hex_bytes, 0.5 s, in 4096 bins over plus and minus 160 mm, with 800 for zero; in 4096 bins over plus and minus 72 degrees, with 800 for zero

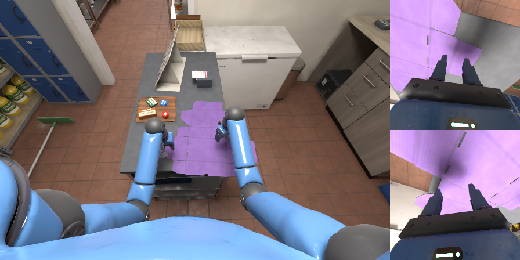R 147 745 457, -8 98 16, -80 3 -60, 63. L -138 753 387, 10 99 9, -99 10 -5, 38. Base. Camera 837, 0 84 55, 100 0 0

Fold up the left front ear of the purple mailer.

92DA1FA087518143F100AA987288F580A80B88A990800800800
